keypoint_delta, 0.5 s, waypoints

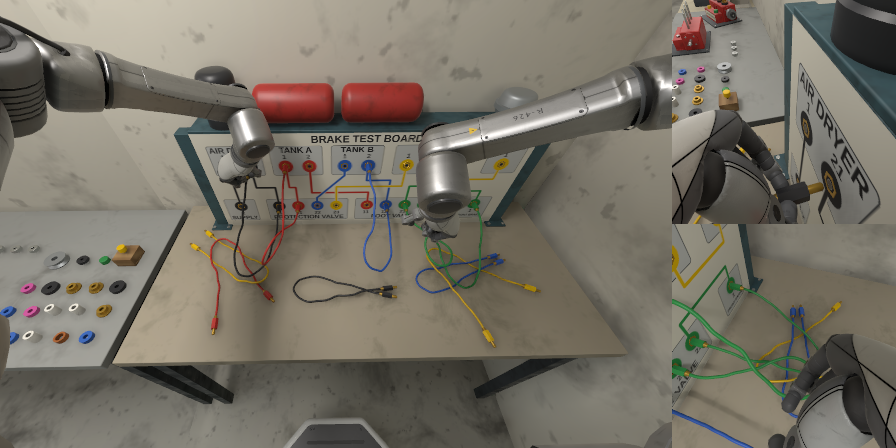R 194 461 420, -36 83 43, 92 39 1, 12, tips 16 31 123, 18 71 124, 7 47 80, -11 44 71. L -250 453 600, 14 85 51, 98 -21 7, 1, tips 18 -39 122, 18 -64 124, 7 -49 68, -11 -47 60. Base. Head -1 47. Camera 703, 0 74 68, 100 0 0

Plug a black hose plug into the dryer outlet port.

R500500500496498500504502500t500500500i501500500m500500500r500500499 L499499509497503496505501496t500491497i502511495m500500500r500500499 B500500500
